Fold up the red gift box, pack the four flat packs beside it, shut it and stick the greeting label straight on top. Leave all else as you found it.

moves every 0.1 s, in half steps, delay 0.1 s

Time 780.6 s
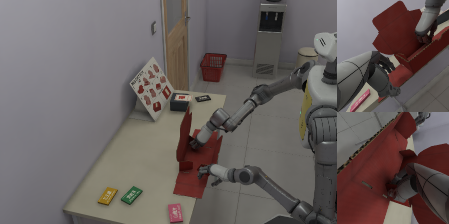C533 R526796612452578539451513414000t517540634i525555634m506552633r489550629e629748668 L536790541456586524576550458054t513484634i525414636m507414635r489413631e644778464

Rt502520493i498493497m500499499r500501501 L447426537505486511500
Rt502518494i500494498r500501501 L446434553505486511500e443514575
Rt502516494i500496498m500500501 L447448568505484511500e428506565
Rt501515495i500496499 L451462580504484512500e421498558
Rt501514495i500497499m500501500 L471482591504484512500e436496556
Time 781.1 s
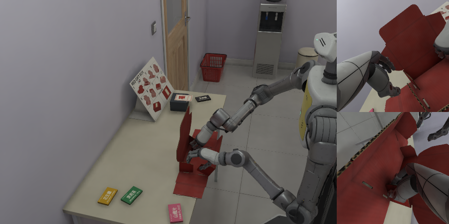C533 R526797612452578539452514414000t517539634i523555634m506552634r489552630e629748667 L522773554445581522575559471054t513484634i525414636m507414635r489413631e629781479

Rt501513496 L491502597504486512500e451496552
R507520504t501513496 L503526586504488512500e464494536
Rt501512497i500498500 L508544568503492509500e467492517
Rt501512497m500500501 L507562543e465490491
Rt501512497 L502572523e458488477
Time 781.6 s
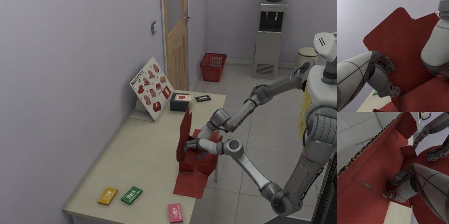C533 R526797612452578539452514413000t516538635i523555634m506553633r489552630e629748667 L520778576435574517572567481054t513484634i525414636m507414635r489413631e617779490

Rt501512496 L492566512e457488478
Rt501512496 L483548508e468490491
Rt501512496 L484524506e480494501
Rt501512497 L489508502
L492500502500500500500
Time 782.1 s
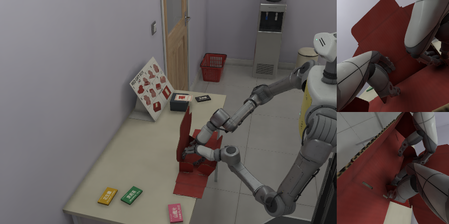C533 R526797612452578539452514413000t516538635i523554634m506553634r489552630e629748667 L517791579435574517572567481054t513484634i525414636m507415635r489413631e608777487

L489498502
L489498502m500498500
L489500502
Lm500496501
hold
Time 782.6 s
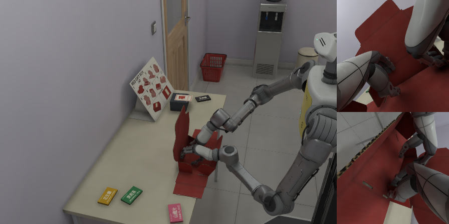C533 R526797612452578540452514413000t516538635i523554634m506553634r489552630e629748667 L515790579435574517571567481053t513484634i525414636m507416635r489413631e607777488

Lm499495501
hold
Rt502515495i500497499m500499499 L501496498
Rt503526490i499491496m500496498r500499499 L513482494m500495500
Rt504535483i498486493m500494496r500497499 L527462489
Rt504535483 L526432483m501500500e504502486
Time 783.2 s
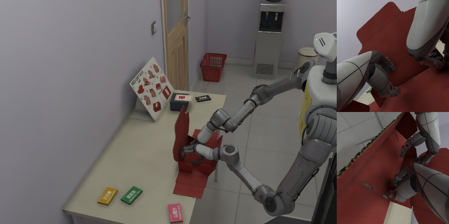C533 R526797612452578539452514413000t517539635i522554634m506552633r489551630e629748667 L517788578435574518572567481055t513484634i525414636m506411636r489413631e607777488

Rt505536483i500485493m499494497 L514414476498502499500m500503500e491496482
Rt504535483 L501426452498504496500e485490461
Rt504535483m500493497r500499500 L494450429498508492500e484484434
Rt504534484 L502478415496512488500e491480410
Rt504534483 L512496410496514488500e501476397
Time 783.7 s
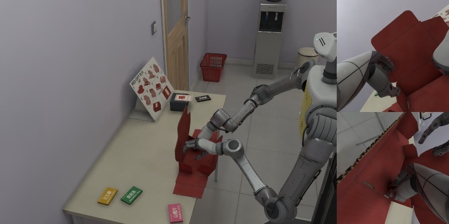C533 R527797612452578540452514413000t517540634i519554633m506552633r489549630e629748667 L519771566439577520574564477054t513484634i525414636m506414636r489413631e606775478

Rt504535483i502485493r500499499 L528512411494514487500e516474393
Rt504535483 L543528418494514487500e531472396
Rt504535483 L549544434495514489500e541474410
Rt504535483 L550558450495512489500e549480430
Rt504535483 L552572465496512492500e555488450
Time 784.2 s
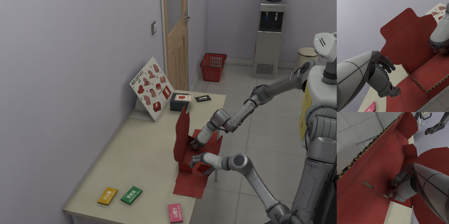C533 R526797612452578540452514414000t517540634i521554634m507552634r489549629e629748667 L529779545451584523576554464054t513484634i525414636m506414636r489413631e612768450

Rt504535483 L549576477497512493500e555494467
Rt504535483 L529550488e534498484
Rt504535483 L509518497
Rt504535483
Rt504535483
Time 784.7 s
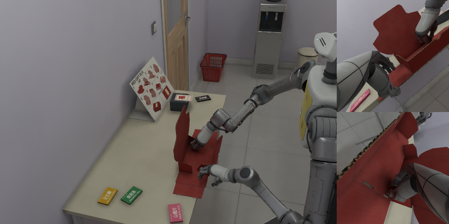C533 R526797612452578540452514414000t517540634i521554634m507552634r489549629e629748667 L537791540456586525576550458054t513484634i525414636m506414636r489413631e623767443

Rt504535483
Rt504535483
Rt504535483 L502498501
Rt504535483
Rt504535483
Rt504535483
Rt504535483
Rt504535483
Rt504535483 L497516505
Rt504535483 L490544508
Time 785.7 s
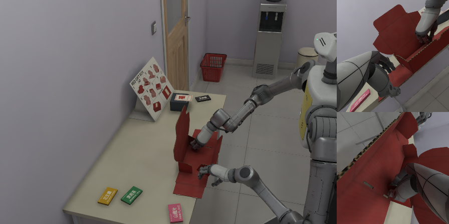C533 R526797612452578540452514414000t517540634i521554634m507552634r489549629e629748667 L537791541456586525576550458054t513484634i525414636m506414636r489413631e623767442

Rt504535483 L479552510
Rt504535483 L471534512
Rt504535483 L462514513
Rt504535483 L458502516e458500516
Rt504535483 L467488514497500505500e463498512
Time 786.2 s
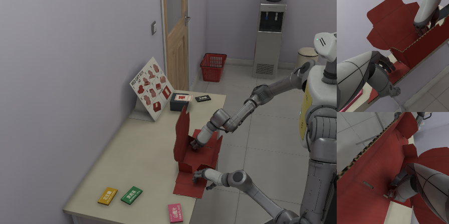C533 R526797612452578540452514414000t517540634i521554634m507552634r489549629e629748667 L530800544456587525576550458054t513484634i525414636m506414636r489413631e622770449

Rt504535483 L483468511493500514500e483502508
Rt504535483 L498456511487502523500
Rt504535483 L504456515485506526500
Rt504535483 L507458519485510526500t501496500
Rt504535483 L509462523485516526500
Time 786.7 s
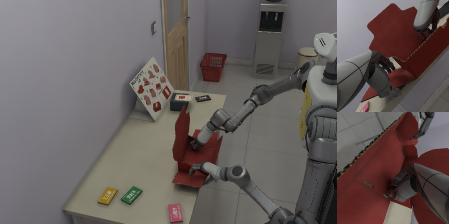C533 R526797612452578540451514414000t517540634i521554634m507552634r489549629e629749667 L526791547443580518565558451057t512488634i525414636m506414636r489413631e617770451

Rt504535483 L511466527484520521500t501495500
Rt504535483 L512470532481522511500t501494500
Rt504535483 L512474537475520505500
Rt504535483 L511478541473518501500t501494499
Rt504535483 L511482541473512501500t501494499e423472514
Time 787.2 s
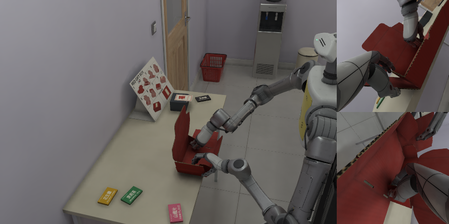C533 R526797612452578540451514414000t517540634i521554634m507552634r489549629e629749667 L529784554436575514547554431055t513486634i525414636m506414636r489413631e608766449

Rt504535483 L514488540473506504500e440484529
Rt504535483 L511492534479502506500e459496533
Rt504535483 L509496523487500501500
Rt504535483 L500500500501500498500t500498500
Rt504535483 L491504470521500494500
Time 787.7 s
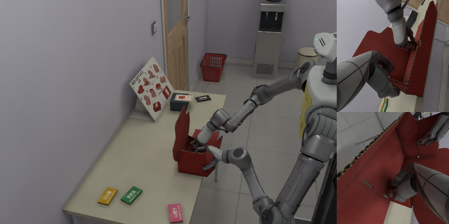C533 R526797612452578540452514414000t517540634i521554634m507552634r489549629e629749667 L531782562434575504543542420055t513485634i525414636m506414636r489413631e594763455

Rt504535483 L486508450532494495500
Rt504535483 L484512441534488496500
Rt504535483 L491514434528482497500
Rt504535483 L502510425523480494500t500500501e584512472
Rt504535483 L529500431517480492500t500502501e579504468
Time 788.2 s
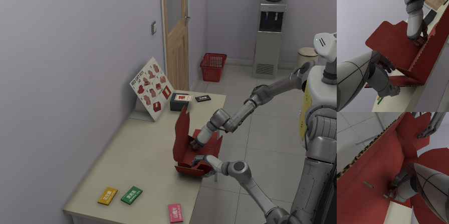C533 R526797612452578540452514414000t517540634i521554634m507552634r489549629e629749667 L528784547436575517552559438051t513482634i525414636m506414636r489413631e610766446

Rt504535483 L565488450512484493500t500503500e578500470
Rt504535483 L568484471506490494500
Rt504535483 L537490488
Rt504535483 L508498498
Rt504535483 L499500502500498500500
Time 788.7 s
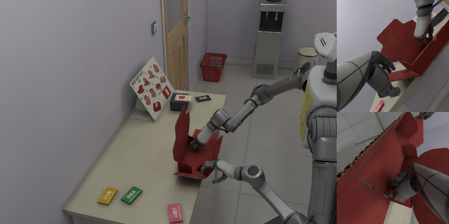C533 R526797612452578540452514414000t517540634i521554634m507552634r489549629e629748667 L539782538438577517561560448054t513484634i525414636m506414636r489413631e626765439

Rt504535483
Rt504535483
Rt504535483 L499494490506500492500t499503500i500496500m500497500r500497500
Rt504535483 L497482472518500476500t499507500i500493500m500493500r500494500
Rt504535483 L494474458527500463500t498509500i500490500m500491500r500491500
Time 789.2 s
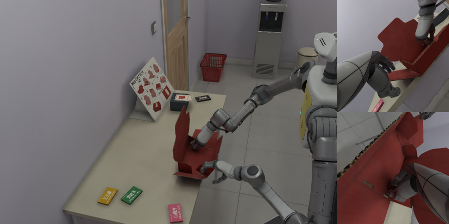C533 R526797612452578540452514414000t517540634i521554634m507552634r489549629e629748667 L539781536442579519564559451058t513486634i525412636m506412636r489411631e626765439

Rt504535483 L495474453531498458500t498510500i500490500m500490500r500490500
Rt504535483 L492476454533496462500t498511500i500489500m500489500r500489500
Rt504535483 L488484453533494465500t498511500i500489500m500489500r500489500
Rt504535483 L479496452534490470500t499509500i500491500m500491500r500491500
Rt504535483 L468508450538484475500
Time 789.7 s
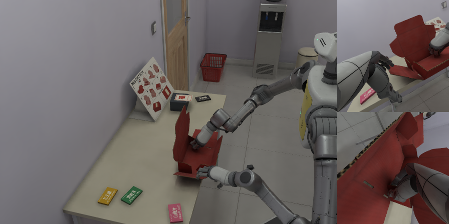C533 R526797612452578540452514414000t517540634i521554634m507552634r489549629e629748667 L537776525471585544584545469092t510503634i525394636m506395636r489394631e623752424

Rt504535483 L470532458539482481500
Rt504535483 L478560476535484487500
Rt504535483 L493566510523486491500e548564561
Rt504535483 L511554553509486497500e541574583
Rt504535483 L521522574499488504500e532568586
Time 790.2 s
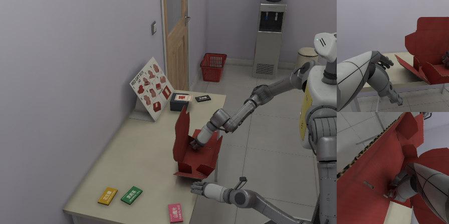C533 R526797612452578540452514414000t517540634i521554634m507552634r489549629e629748667 L532787520475573564593537493099t509506634i525391636m506392636r489391631e634758429

Rt504535483 L520490571496492507500e518548570
Rt504535483 L517470564493496507500
Rt504535483 L518470563489500509500
Rt504535483 L517476564486498510500
Rt504535483 L514482565484496509500
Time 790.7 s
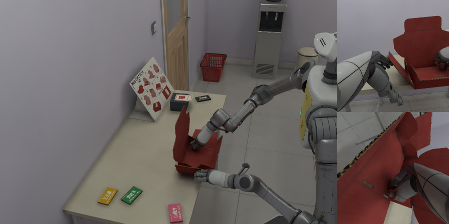C533 R526797612452578540452514414000t517540634i521554634m507552634r489549629e629748667 L537784538467575558590543496099t509506634i525391636m506392636r489391631e638771446

Rt504535483 L509488566482492509500
Rt504535483 L502498566480488508500
Rt504535483 L493502560479486506500i501501500e483526587
Rt504535483 L486500550478488500500i501501499
Rt504535483 L477496538478494493500i501500499
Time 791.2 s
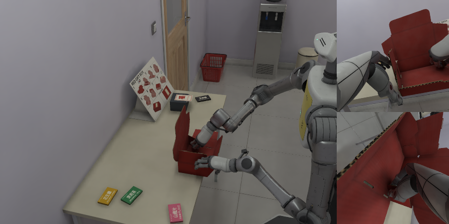C533 R526797612452578540452514414000t517540634i521554634m507552634r489549629e629749667 L537783554457581540588548497098t509506634i524392636m506392636r489391631e637779468

Rt504535483 L468492527481500485500
Rt504535483 L464492522481504482500
Rt504535483 L468494522478508483500i503500500
Rt504535483 L478498522471510486500
Rt504535483 L489504524466512489500t500499500i504500501
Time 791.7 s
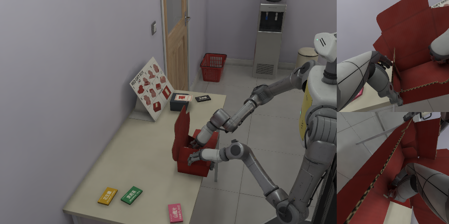C533 R526797612452578540451514414000t517540634i521554634m507552634r489549629e629748667 L529781559467592523593536488100t509507634i523391634m506392636r489391631e619779479

Rt504535483 L496508524463512490500
Rt504535483 L497510519463512490500t500498500i505502501e436482527
Rt504535483 L499510509469518492500e446482502
Rt504535483 L504506491479530496500t500498500
Rt504535483 L504504479488542497500t500498500i502503501
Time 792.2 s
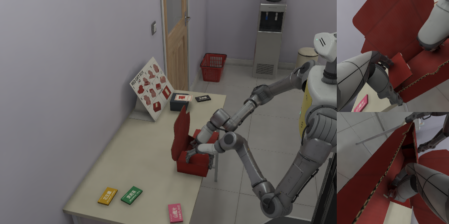C533 R526797612452578540452514414000t517540634i521554634m507552634r489549629e629749667 L529783562474596499591525468101t509507633i527390635m505390635r489391631e603775484

Rt504535483 L503502473494546494500t500499500i501504501m502502500
Rt504535483 L503502478499538494500t500501500i500505502
Rt504535483 Li499506502m501503500
Rt504535483 L502504497501506496500i498506502m501503500
Rt504535483 Lm500503500
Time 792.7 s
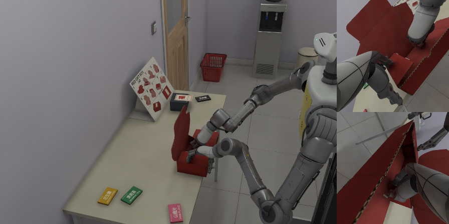C533 R526797612452578540451514414000t517540634i521554634m507552634r489549629e629749667 L529782558475597503579522443101t509506633i527389635m507390635r489391631e598770469

Rt504535483 L501504498i499506501
Rt504535483 Li499507501
Rt504535483
Rt504535483 L497504493499510497500t501495500i499505500m500505500r500503500
Rt504535483 L491504489499530497500t501492500i500506500m500508500r500507500
Rt504535483 L487504487499542497500t502490500i500509500m500511500r500509500
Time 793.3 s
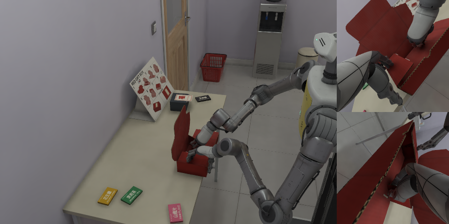C533 R526797612452578540451514414000t517540634i521554634m507552634r489549629e629749667 L529782558476597504577522441097t509505634i525392635m507392635r489391631e598770468

Rt504535483 L486504486501546496500t502490501i500511501m500512501r500510500
Rt504535483 L486504488502546494500t502490501i500512501m500513501r500510500
Rt504535483 L488504492502544494500t502489500i500513500m500513500r500511500
Rt504535483 L489504495502544494500t502490500i500511500m501512500r500511500
Rt504535483 L489504498503542492500t501492500i500511500m501512500r500511500
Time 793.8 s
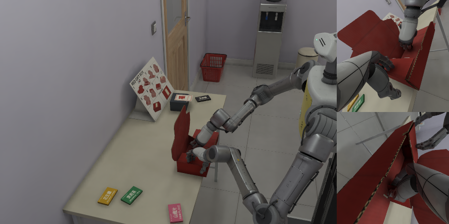C533 R526797612452578540451514414000t517540634i521554634m507552634r489549629e629749667 L525782557480597513548521415068t512489634i525406636m506404635r489408631e586756452

Rt504535483 L488504499503542492500t501492500i500512500m501512500r500510500
Rt504535483 L490504501503540492500t501493500i500511500m500512500r500505500
Rt504535483 L492506502504538493500t500498500i500505500m500510501r500504500
Rt504535483 L493508503506538494500t500498500i500505500m500504501r500502500
Rt504535483 L493508503507536493500m501504501
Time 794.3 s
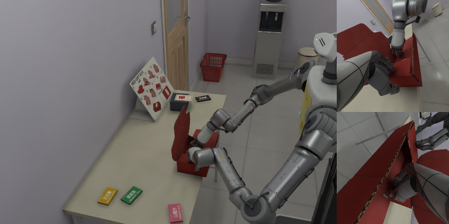C533 R526797612452578540451514414000t517540634i521554634m507552634r489549629e629749667 L523782558490597522513524404043t514478634i525419636m506418635r489420631e571738446

Rt504535483 L492508504507534493500t500497499i500503499m501500500
Rt504535483 L496508507507532493500t501489498i500507499m501502500
Rt504535483 L499508509510528492500t501483496i499510498m500503500
Rt504535483 L499506509513524492500t501487498
Rt504535483 L500504507513520492500t498509502i501497501m500500501
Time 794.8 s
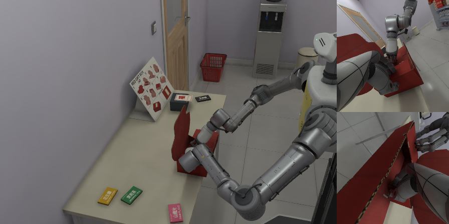C533 R526797612452578540451514414000t517540634i521554634m507552634r489549629e629749667 L521782560502595532485532406027t516467632i524425635m507422635r489422631e563731451

Rt504535483 L503506507511516495500t498513503i501494501
Rt504535483 L505510511507510497500t498513502i501493501
Rt504535483 L504508508504504498500t499505500i500498500
Rt504535483 Lt500500499
Rt504535483 Lt500498500i500502500
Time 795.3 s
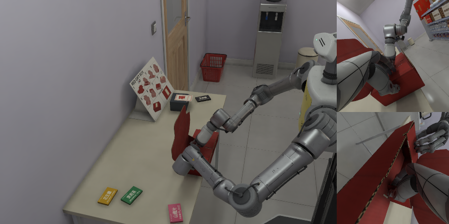C533 R526797612452578540451514414000t517540634i521554634m507552634r489549629e629749668 L522784563510591539475541412041t514478635i525421636m507423635r489422631e563735456

Rt504535483 Li500501500
Rt504535483
Rt504535483 L502504501493502500500t501497500i500503500r500504500
Rt504535483 L503508507482506505500t500499500i500505500r500505500
Rt504535483 L505514511476506508500i500505500r500505500e472470520
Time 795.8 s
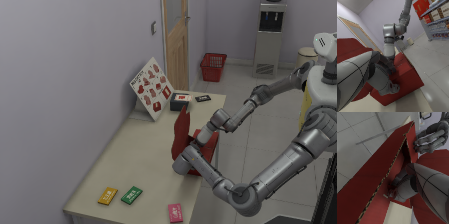C533 R526797612452578540451514414000t517540634i521554634m507552634r489549629e629749668 L522784563510593536474538411037t514476635i525423636m507422635r489424631e562734456

Rt504535483 L505516511473502508500t501491498i500504499m500502499r500503500
Rt504535483 L503518507473500508500t501489498i500502499
Rt504535483 L503520507476500508500t501490498
Rt504535483 L503522507478500507500t500493499
Rt504535483 L501520506482500505500t500493499m500501500
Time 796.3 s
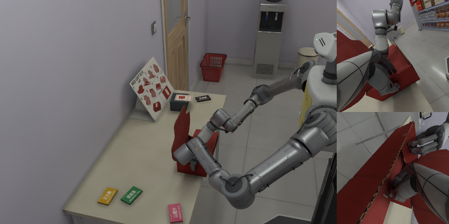C533 R526797612452578540451514414000t517540634i521554634m507552634r489549629e629749667 L522788563504599514470514406032t515473634i525427635m507424634r489428631e556727461

Rt504535483 L502518504485500504500t500492499i499502500r500502500
Rt504535483 L502518501487500506500t500491498i499503500m500502500
Rt504535483 L502518501489500505500t500490498i499504499r500502499
Rt504535483 L502516501493500503500t500489498i500505499m500502500r500502499
Rt504535483 L502510501t500489498i500505499m500502500
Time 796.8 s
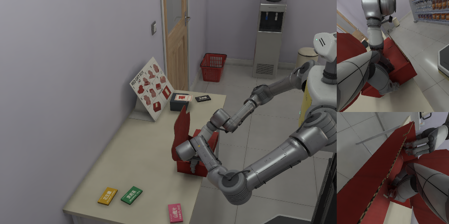C533 R526797612452578540451514414000t517540634i521554634m507552634r489549629e629749667 L522793563500600501470501405027t515470633i524429634m506426634r489430631e554726465

Rt504535483 L502506501498500499500t500488498m500502500
Rt504535483 L502504501t500487497i500505500m500503500
Rt504535483 L502504501t499486496i500506499m500503499
Rt504535483 L500504500t500485496i499508498m500503499r500501500
Rt504535483 L501504498t499484495i499509497m500503499
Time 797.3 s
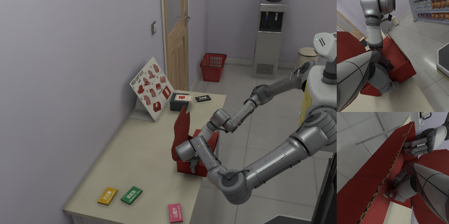C533 R526797612452578540451514414000t517540634i521554634m507552634r489549629e629749667 L522793562500600500470500405022t516468633i525430635m506429634r489430631e554726465

Rt504535483 L499504497t499483495m500503499r500502500
Rt504535483 L499504497t499482494i499510497m500504499
Rt504535483 Lt499482494i499511497r500503499
Rt504535483 Lt499481494i499512497r500504499
Rt504535483 Lt499481494m500505499
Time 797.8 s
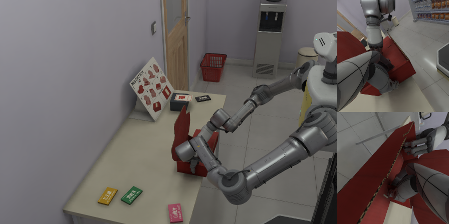C533 R526797612452578540451514414000t517540634i521554634m507552634r489549629e629749667 L522793562500600500470500405020t516466633i525431634m507430634r489431631e554726465

Rt504535483 Lt499479493i498513496
Rt504535483 Lt499478492i498514496m500506498
Rt504535483 L498504499t499477492r500504499
Rt504535483 L497502498503502499500t499476492i499515496
Rt504535483 L494500498t499475491i498516495m499506498
Rt504535483 L491498499503502499500t499473490i498517494m499508497r500505499
Rt504535483 L491498499506502499500t499473489i498518494r500505498
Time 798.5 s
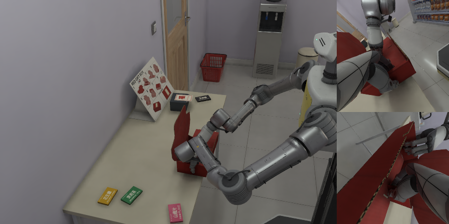C533 R526797612452578540451514414000t517540634i521554634m507552634r489549629e629749667 L521793561501600502469502405019t516465633i525431635m507430634r489431631e554726465

Rt504535483 Lt499472489i498519494m500509497r500506498
Rt504535483 L497498501503500499500t499471488i497519493
Rt504535483 L498498499503500499500t499470487i497519493m500508497
Rt504535483 L499498502504498501500t499469487m499508497r500504499
Rt504535483 L501496503504498501500t499470487i498517494r500504499
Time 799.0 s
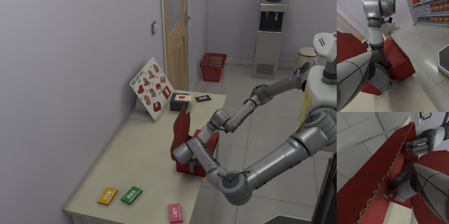C533 R526797612452578540451514414000t517540634i521554634m507552634r489548629e629749667 L520793561502600505468505405010t517462632i524436634m507435633r489435630e554726464

Rt504535483 L499496504504500498500t499469487i498517494m500506498r500504499
Rt504535483 L500496507504500498500t498470486i498515494m500505498r500501500
Rt504535483 L500496507504500501500t498469485i498517493m500507498r500501500
Rt504535483 L501496506504500501500t498469485r500502500
Rt504535483 L501496506504500498500t498469485
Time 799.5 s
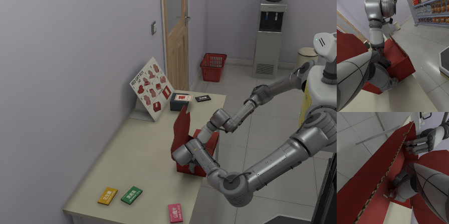C533 R526797612452578540451514414000t517540634i521554634m507552634r489548629e629749667 L520793560502600507468508406004t517459632i525439634m506438633r489437630e555727463

Rt504535483 L501496506504500498500t498469485i496516493r500503499
Rt504535483 Lt497469485
Rt504535483 L501496506t497469485
Rt504535483 Lt497469485
Rt504535483 Lt496469485
Rt504535483 Lt496469485r500503499
Rt504535483 L500502507496500502500t496469485m500507496
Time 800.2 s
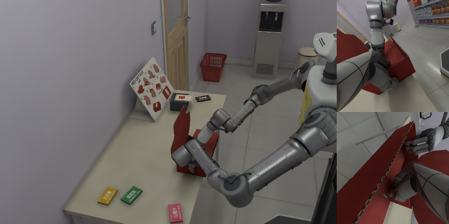C533 R526797612452578540451514414000t517540634i521554634m507552634r489548629e629749667 L520793560503600509468509406004t517459633i524439634m506439633r489438630e555727463

Rt504535483 L500510507487500506500t495469485
Rt504535483 L502518508484500506500t495469485
Rt504535483 L501526506491500503500t495470485m499507497
Rt504535483 L501530503t504466483i498517492m499505498r500502500
Rt504535483 L501528503t504466483
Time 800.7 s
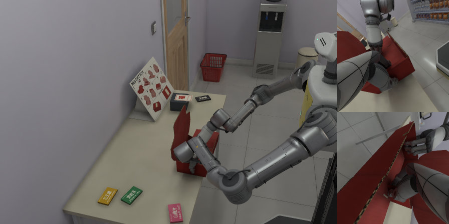C533 R526797612452578540451514414000t517540634i521554634m507552634r489548629e629748667 L520794560499600501468500405003t517459632i524440634m506439632r489439630e554726465

Rt504535483 L501522503t504466483
Rt504535483 L501512503t504467483r500503499
Rt504535483 L501508503t504466483
Rt504535483 Lt504466483
Rt504535483 Lt504466483
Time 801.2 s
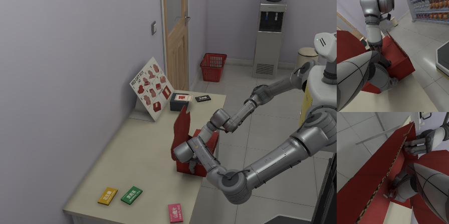C533 R526797612452578540451514414000t517540634i521554634m507552634r489548629e629749667 L520794560500600500468500405003t517459632i525440634m506439632r489439630e554726466

Rt504535483 Lt504466483
Rt504535483 Lt504466483
R509518501499498497500t504535483 L509508501500498500500t504466483
R516518498499494497500t504535483 L523508498500494500500t504466483
R519518496501492496500t504535483 L527508496t504466483m500506498
Rt504535483 L521508497t504466483
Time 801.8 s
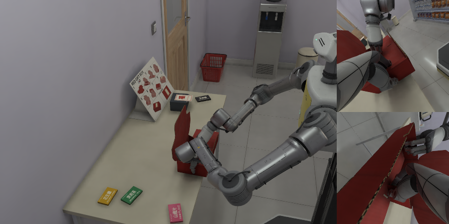C533 R527797612450578539453514413000t517540634i521554634m507552634r489548629e630748668 L522794560499600500470500404003t517459632i525440634m506439633r489438630e554726464

Rt504535483 Lt504467483
R508518498499500497500t504535483 Lt504467483
Rt504535483 Lt504467483
Rt504535483 Lt504467483
Rt504535483 L502500501500500500500t504467483
Rt504535483 Lt504467483
Rt504535483 L502500501t504467483
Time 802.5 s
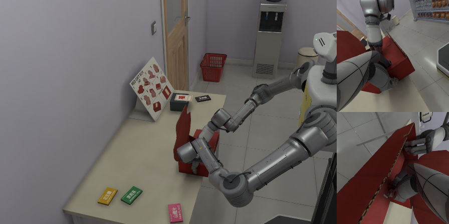C533 R527797612450578538454514412000t517540634i521554634m507552634r489548629e630748669 L523794560499600500471500404003t517459632i526439634m506439633r489438630e555726462

Rt504535483 Lt504467483
Rt504535483 Lt504467483
Rt504535483 Lt504467483
Rt504535483 Lt504467483
Rt504535483 Lt504467483
Rt504535483 Lt503476489i497512495m500505498r500502499
Rt504535483 L504504501t501493498i499504499m500501500r500501500
Rt504535483 L507510500t500501500i501500500m500499500r500499500
Rt504535483 L506510499498500499500i501499500
Rt504535483 Lm500499500r500498500
Rt504535483 Lt500500499i500499500m500499500
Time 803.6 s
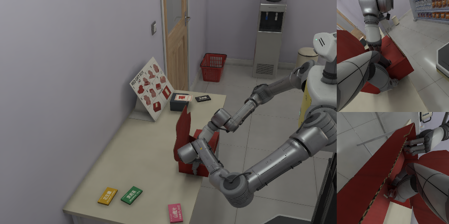C533 R528797612450578538454514412000t517540634i521554634m507552634r489548629e630748669 L523795560500600500471500404007t517461633i526438634m507437633r489437630e556727462

Rt504535483 Lt500502500i500497500m500497500r500497500
Rt504535483 Li500497500m500497500r500497500
Rt504535483 Lt500502500i500497500
Rt504535483 Lt500503500i500499500r500498500
Rt504535483 L500498500t499503501i499499501m500499501r500498500
